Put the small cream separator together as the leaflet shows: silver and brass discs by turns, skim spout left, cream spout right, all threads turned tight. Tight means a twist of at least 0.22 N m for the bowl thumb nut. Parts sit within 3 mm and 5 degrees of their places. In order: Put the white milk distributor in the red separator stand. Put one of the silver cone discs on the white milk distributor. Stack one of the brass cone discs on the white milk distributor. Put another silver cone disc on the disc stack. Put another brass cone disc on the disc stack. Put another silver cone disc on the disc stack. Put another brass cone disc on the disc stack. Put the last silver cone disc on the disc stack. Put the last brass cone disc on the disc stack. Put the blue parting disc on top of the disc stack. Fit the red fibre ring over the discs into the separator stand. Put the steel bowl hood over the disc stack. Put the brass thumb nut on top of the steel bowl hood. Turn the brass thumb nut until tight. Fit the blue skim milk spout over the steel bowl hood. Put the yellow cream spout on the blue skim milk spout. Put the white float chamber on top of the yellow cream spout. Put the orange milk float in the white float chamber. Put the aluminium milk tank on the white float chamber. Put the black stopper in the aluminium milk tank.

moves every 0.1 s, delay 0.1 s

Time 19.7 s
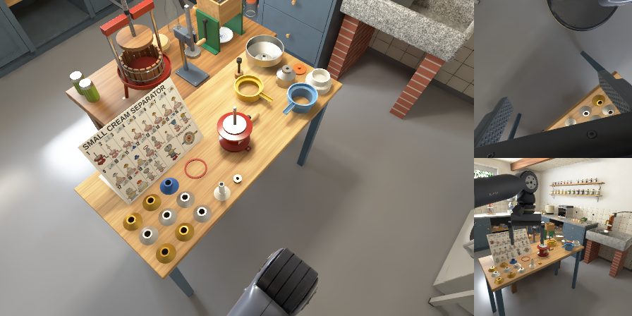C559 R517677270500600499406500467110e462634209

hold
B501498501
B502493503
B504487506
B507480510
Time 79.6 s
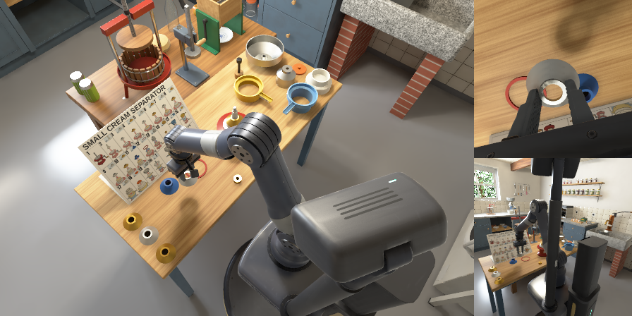C559 R458757388500600500434500425033e511646349

R529474539
R529474539
R529475540
R528475539
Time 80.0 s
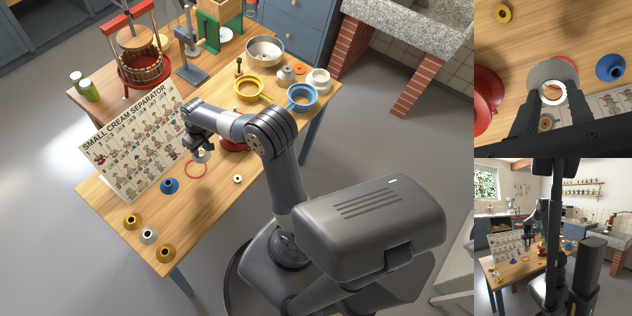C559 R471746405500600500434500425033e520643353

R528475539
R528475539
R529475539
R529475538
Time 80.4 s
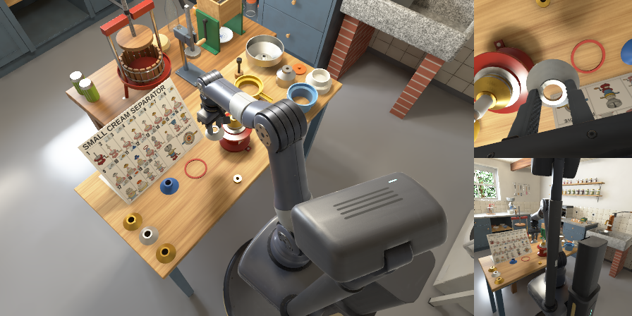C559 R483735423500600500434500425033e525644358

R529475539
R527480537
R524487533
R517500522
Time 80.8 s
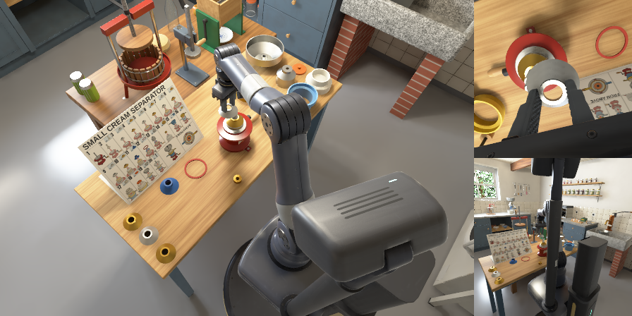C559 R494725438500600500434500425033e529646365

R509511511
R503510503
hold
hold
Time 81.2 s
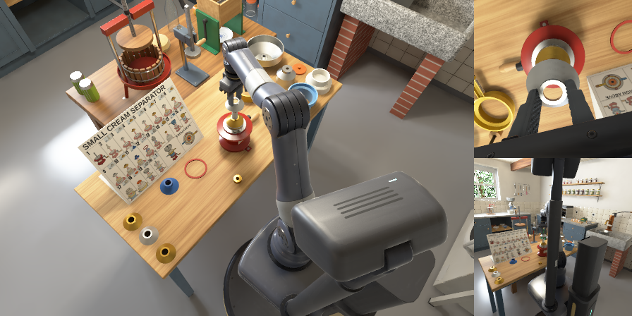C559 R500727446500600499434500425033e529649370

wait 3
R500500499
R499500498
hold
hold
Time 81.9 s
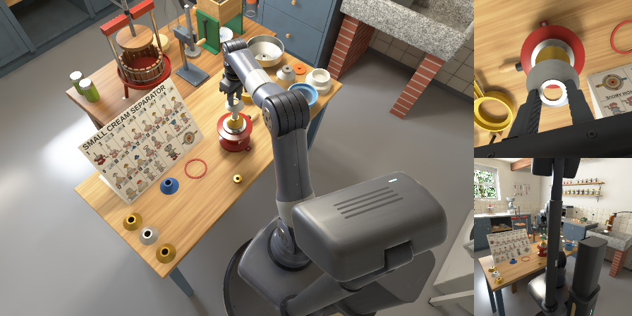C559 R500727446500600500434500425033e529649370

hold
R501511500
R502523500
R502528499
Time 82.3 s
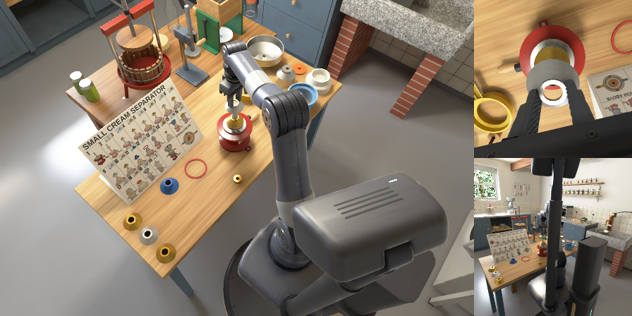C559 R500731446500600500434500425033e529649370

R501526499
R500521499
R500516499
R501517499
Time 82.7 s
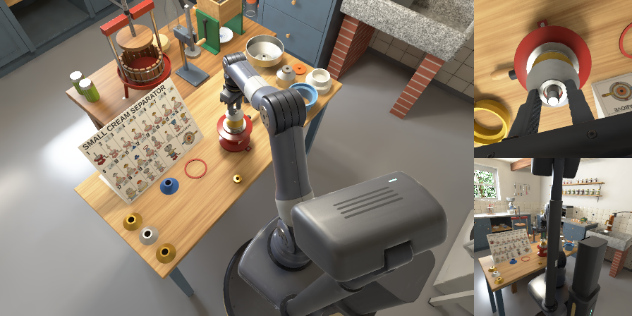C559 R500741446500600500434500425033e528651373

R501521499
R501517500
R500510500
hold
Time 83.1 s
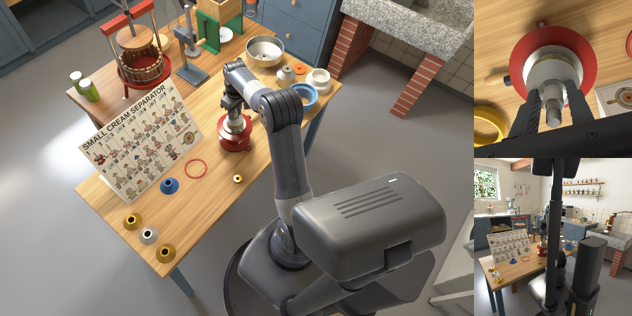C559 R500748446500600500434500425033e527653375

R501500499500500500513
hold
hold
hold
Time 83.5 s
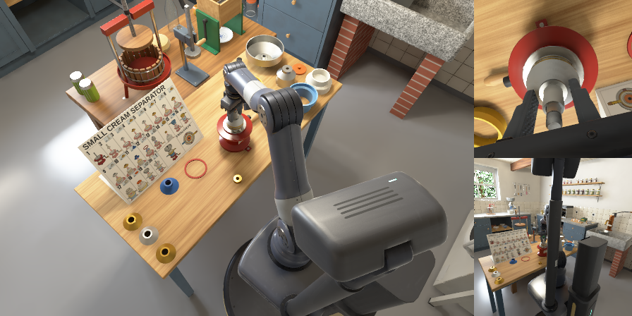C559 R500749446500600500434500425045e527653376

hold
hold
R500484499
R500468499
R498458497
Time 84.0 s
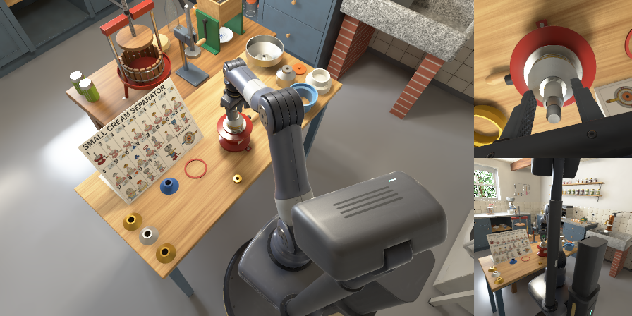C559 R500745446500600500434500425046e528653375

R494458494500500500508
R485469485
R476485475
R468500468
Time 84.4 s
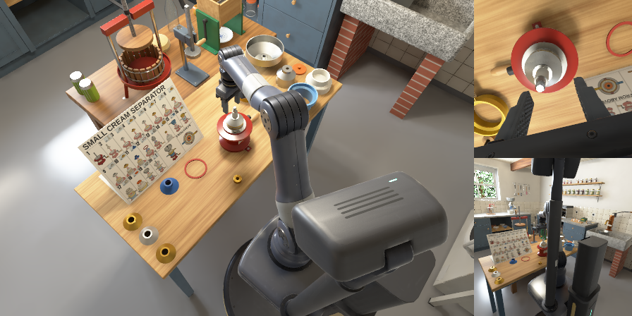C559 R497731442500600500434500425054e528648368

R465510464
R464515463
R464516463
R465516464
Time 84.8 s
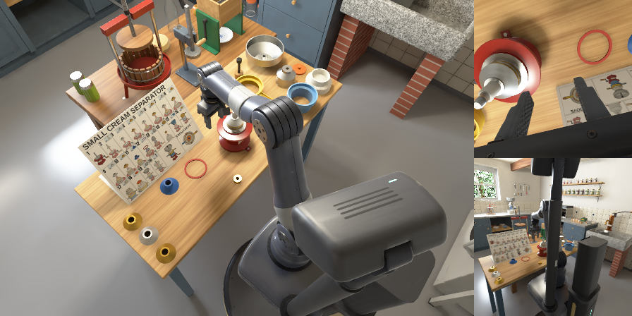C559 R480735426501600500434501425054e524646361

R465516464
R464516464
R464516464
R465516464
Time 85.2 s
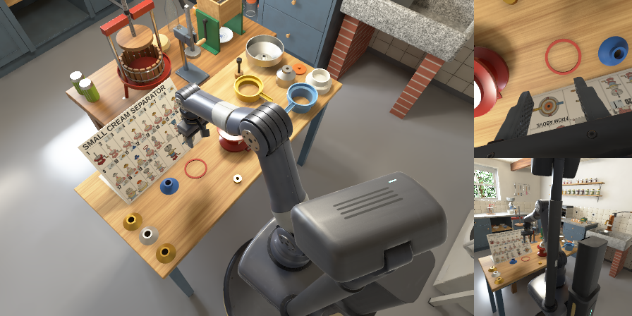C559 R464742410501600500434501425054e517646356

R465516463
R465516464
R465516465
R465516464
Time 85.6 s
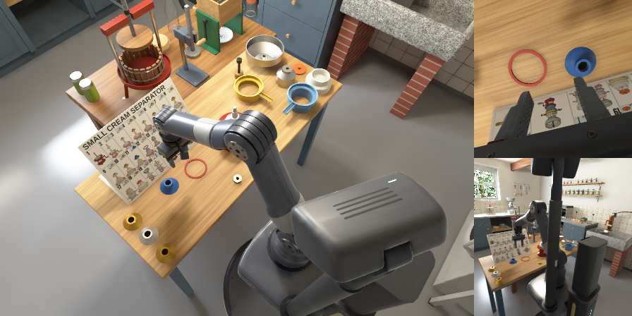C559 R448750394501600501434501425054e508648352

R465516463
R465516464
R465516465
R465516464
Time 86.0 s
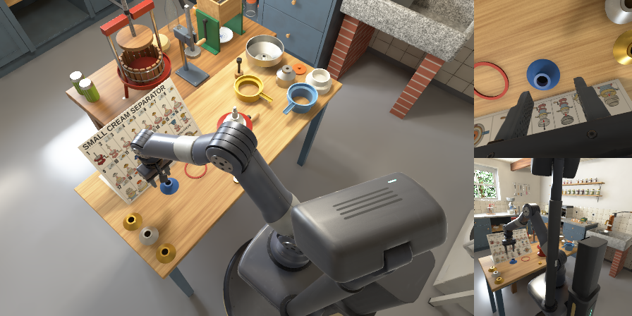C559 R434756380501600501434501425054e498653348

R466515464
R465516464499500501500
R466516465
R467519466
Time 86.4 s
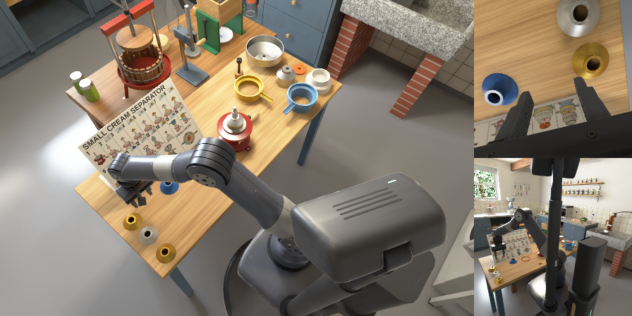C559 R416764362500600500434500425054e486660343

R470522470
R480525480
R491523490
R498514497
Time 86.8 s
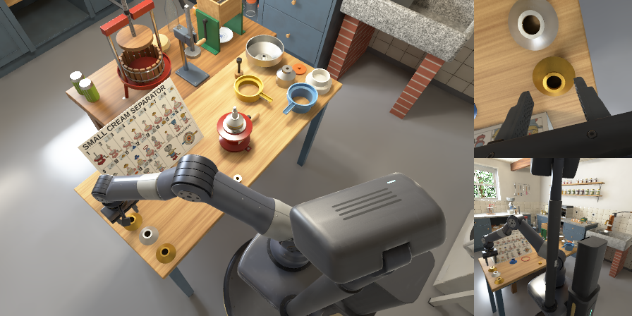C559 R405773352501600500434500425054e476671338

hold
R501499500
hold
R501501501
R501508504
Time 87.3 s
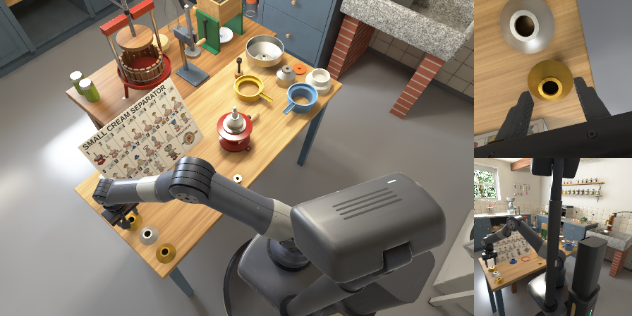C559 R404777351500600500434500425054e474673338

R500515507
R500515506
R501510502
R501504500
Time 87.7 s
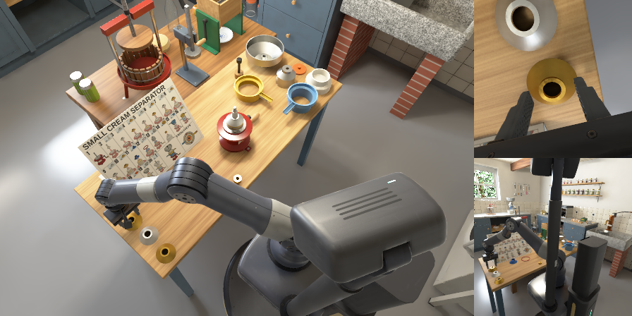C559 R404782353500600500434500425054e472676339

R502501500
hold
R501499500500500500467
hold
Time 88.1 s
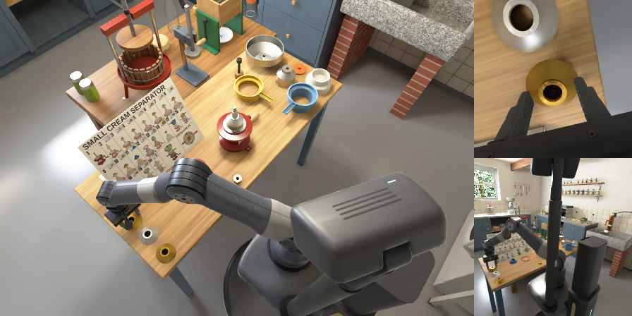C559 R404784353500600500434500425054e472677339

hold
hold
hold
hold
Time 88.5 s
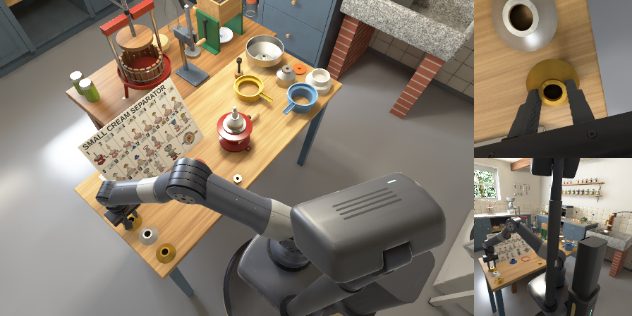C559 R404784353500600500434500425033e471677339

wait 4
R502499501
hold
R502499501
hold
hold
R505486503
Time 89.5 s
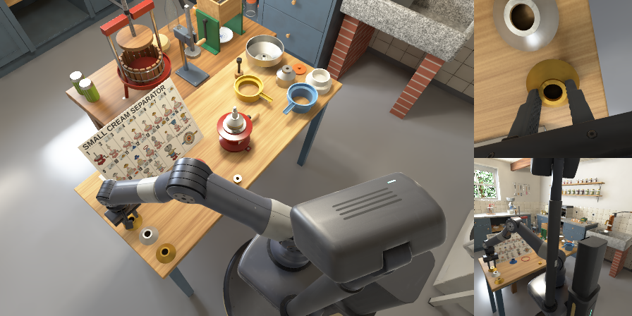C559 R404784353500600500434500425033e472677339

R510473508
R520468519
R529471528
R535474533
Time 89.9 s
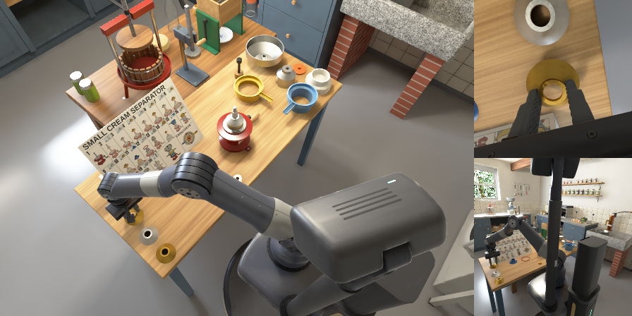C559 R408775357500600500434500425033e477670341

R536477534
R537478535
R537478535
R537478535
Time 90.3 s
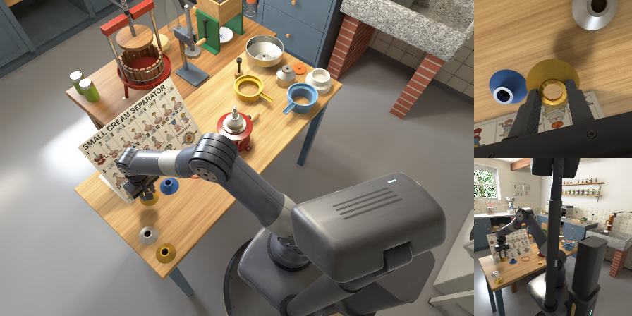C559 R422766370500600500434499425033e489659347

R536479534
R536479534
R536478535
R537478535
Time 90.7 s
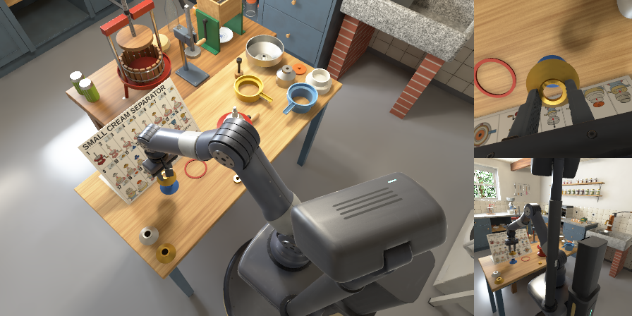C559 R439756387500600499434499425033e501652351

R537478535
R536479534
R536478534501500500500
R536478535
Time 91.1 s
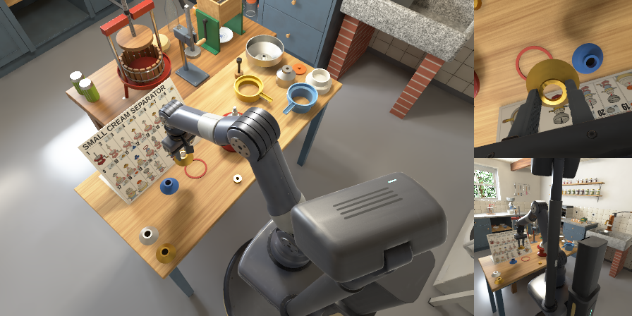C559 R453748401500600499434499425033e511647355

R536478535
R537479535
R537479534
R536478534
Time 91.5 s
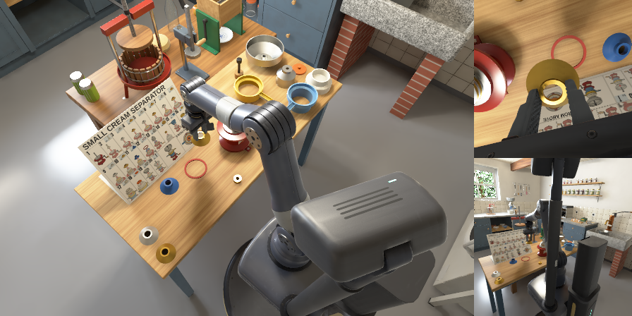C559 R471737418500600500434499425033e520645358

R537478535
R537479535
R535481534
R534484532
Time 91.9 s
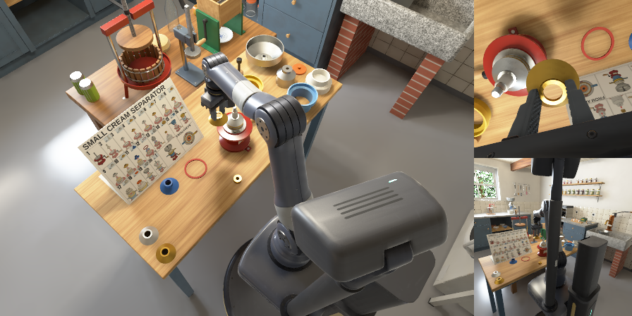C559 R487728433500600499434499425033e526646362

R531490528
R520503519
R510512510
R504510503
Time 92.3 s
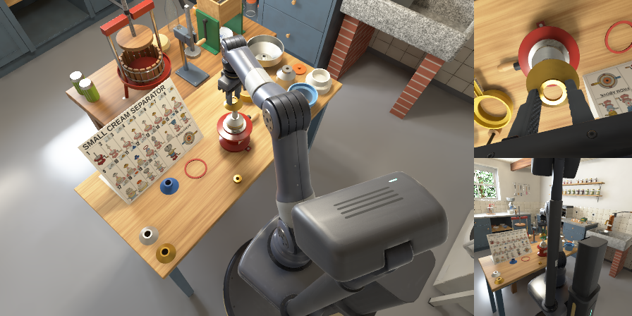C559 R499723444500600499434499425033e530648369

hold
hold
hold
R500500499
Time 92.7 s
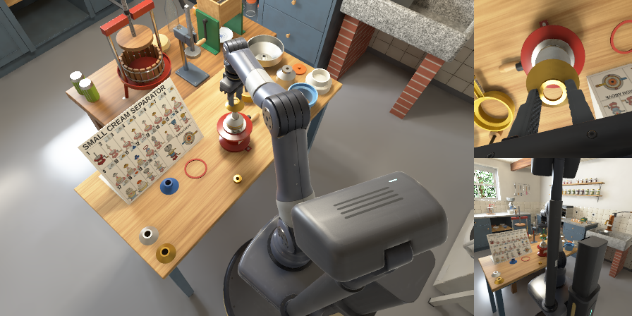C559 R500727446500600500434500425033e530649370

hold
R500505499
R500515499
R500524499
R500528499
